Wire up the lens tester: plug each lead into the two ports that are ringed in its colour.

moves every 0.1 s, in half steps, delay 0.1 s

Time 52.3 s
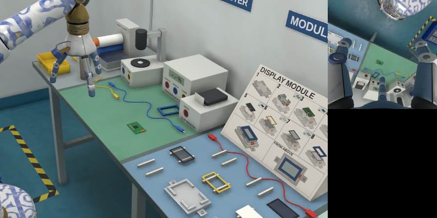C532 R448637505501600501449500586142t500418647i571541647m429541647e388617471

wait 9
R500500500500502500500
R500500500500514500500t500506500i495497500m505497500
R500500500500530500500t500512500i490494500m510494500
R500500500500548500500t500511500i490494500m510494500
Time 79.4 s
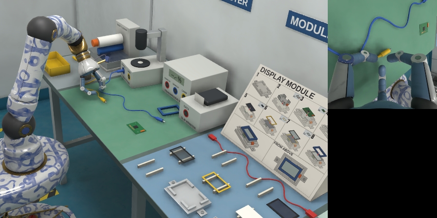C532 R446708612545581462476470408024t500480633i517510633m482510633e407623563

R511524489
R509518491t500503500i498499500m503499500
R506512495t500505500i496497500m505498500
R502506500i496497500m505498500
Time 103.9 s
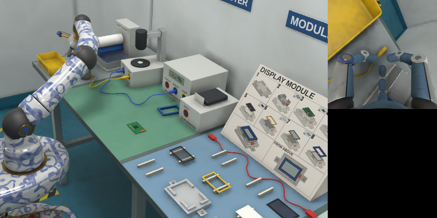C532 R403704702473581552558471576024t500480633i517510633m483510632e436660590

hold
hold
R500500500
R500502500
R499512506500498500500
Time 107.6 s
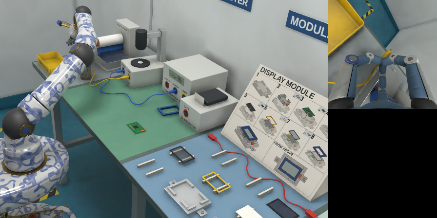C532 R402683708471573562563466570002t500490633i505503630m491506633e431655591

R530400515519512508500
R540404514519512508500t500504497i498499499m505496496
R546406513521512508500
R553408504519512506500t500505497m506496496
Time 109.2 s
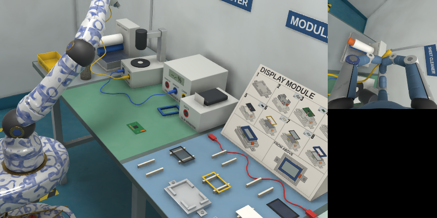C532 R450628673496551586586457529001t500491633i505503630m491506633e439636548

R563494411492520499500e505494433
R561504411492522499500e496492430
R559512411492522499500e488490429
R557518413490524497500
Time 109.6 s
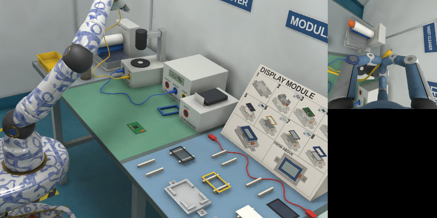C532 R464628653510555583589458517001t500491633i505503630m491506633e439635532

R555526416488526497500
R553534416488528497500
R552540420488530497500
R550546420488532497500e458486450
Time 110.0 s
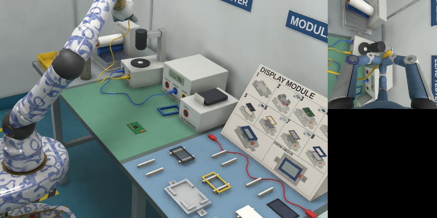C532 R477634634528561574590456502001t500491633i505503630m491506633e433633518

R548550422486532498500e455484459
R548550424485532496500e460486468
R548552424485530496500e461486474
R546556427486530498500
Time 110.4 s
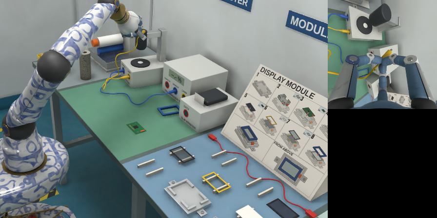C532 R488646616546566559587453485001t500491633i505503630m491506633e424630509

R547560433486530498500
R548570438485530496500
R547576447485528496500e469480513
R542584459487526495500
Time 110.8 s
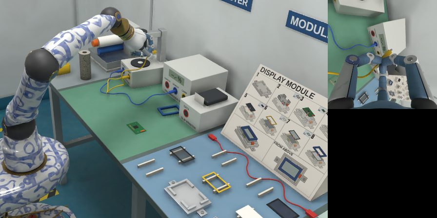C532 R499661601559570540581449471001t500491633i505503630m491506633e417627509

R539592472487522495500
R535598486487518495500
R532602495489516495500e498482571
R530596501491512495500
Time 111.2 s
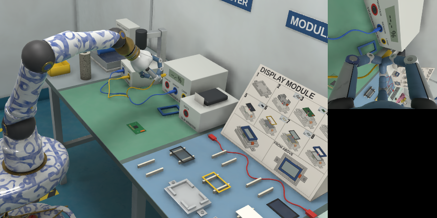C532 R509682595567571524574443463001t500491633i505503630m491506633e416623520

R533586504491510495500
R539570508494506497500
R538552512
R529534511500502500500
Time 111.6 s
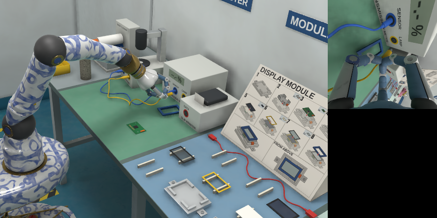C532 R517699595570570516569439462001t500491633i505503630m491506633e426627527

R519518508
R509508505t500504497i498498499m506495496
R502502502i499499500m505496497
R500500500m505496496
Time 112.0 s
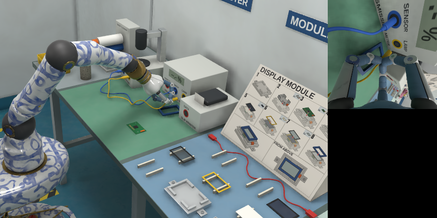C532 R520703597570570515569439461001t500491633i505503630m491506634e430629528

hold
hold
hold
R509498505
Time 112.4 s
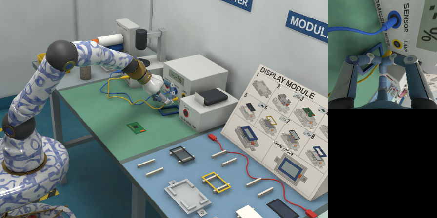C532 R520703597570570515569439461001t500491633i505503631m492506634e430629528

R519498510500502498500
R521500512500504498500
R515500510
R511500507
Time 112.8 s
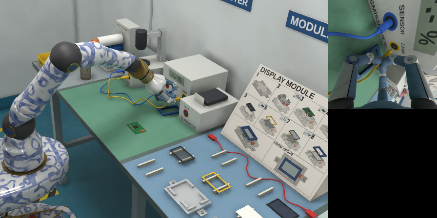C532 R524703599571569514568439460001t500491633i505503631m492506634e434631530

R511498505
R509500505
R507500505
hold
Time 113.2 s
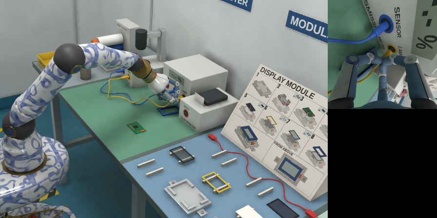C532 R526703600571569514568438460001t500490633i505503631m492506634e435632530

Ri498499499
R502500502t500505497i497498499m506495496
Ri497498498m507495495
R504500502
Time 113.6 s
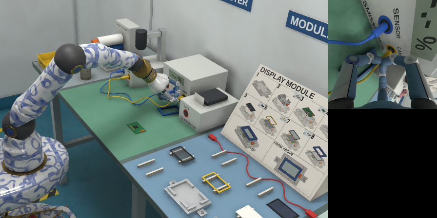C532 R526703600571569514568438460001t500490633i505503631m491506634e435632530

R509500505
R513500509
R517500510
R519500512
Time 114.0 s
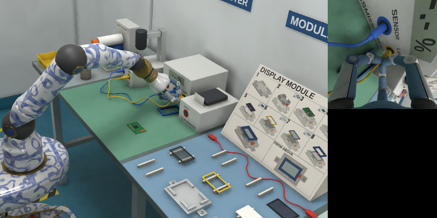C532 R527703601571569514568438460001t500490633i505503630m491506634e437634531

hold
hold
R506502503
R502502500
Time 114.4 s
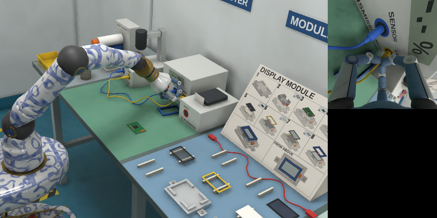C532 R528703601571569514568438460002t500489633i504502630m490505634e437634531

R498502498
R496500496
R496500496
Rt500504497i499499500m505496496
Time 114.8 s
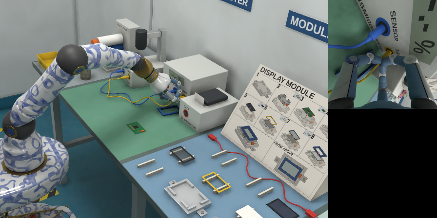C532 R528703601571569514568438460001t500491633i505503630m492506634e436633531

Rt500505497i498499499
Ri498498499m506495495
Rt500504497i499499499m505496496
R498500498t500500498i502501500m502498497
R496500496t500494499i508504501m496501498
R496498496t500490500i511506502m491503499
R496498498t500490500i510506502m490504500
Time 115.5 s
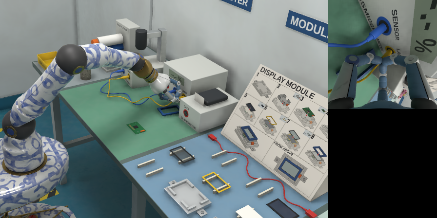C532 R527703600571569514568438460007t500488632i509505631m491506632e436633531

R496500496t500494500m494503501
R491498495
R483484496
R475468497500500502500
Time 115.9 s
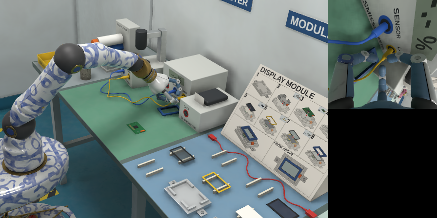C532 R525702600571569514568438460024t500480633i517510633m483510633e433631530

R461452494502494504500e461478478
R455444489503488508500
R458448484505482513500
R466458486508474519500
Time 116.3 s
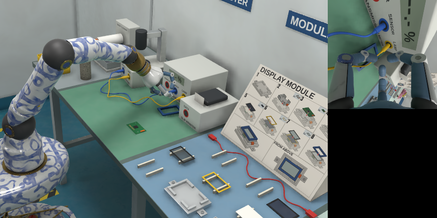C532 R516692598567572519573442463024t500480633i517510633m483510633e424627523

R472462485510470521500
R474462485510470521500
R474464485510470521500
R474466485510470519500
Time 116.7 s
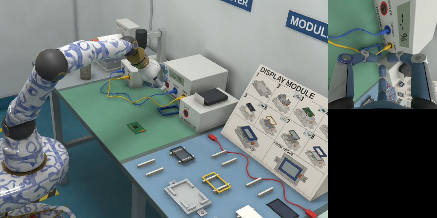C532 R509684595550578537587456477024t500480633i517510633m483510633e428634507

R476470486510472517500
R481474488508476515500
R487482491505482513500
R489488495503488510500
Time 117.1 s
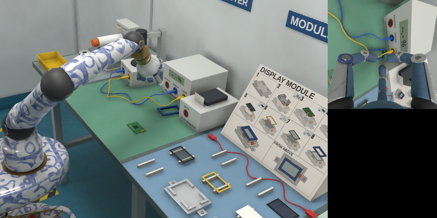C532 R504678593532581550594468492024t500480633i517510633m483510633e434642499

hold
hold
hold
B500498500
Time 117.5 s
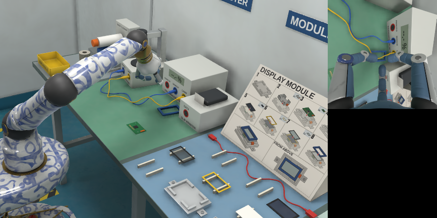C532 R503677592527581552595471495024t500480633i517510633m483510633e434643499

R500498500 B501491500
B502481500
B502471500
B503462500
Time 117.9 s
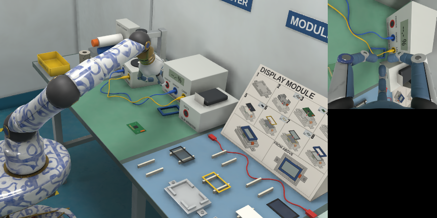C532 R507676586527581552595471495024t500480633i517510633m483510633e439643492

B503455500
B504449500
B505445500
B505442500
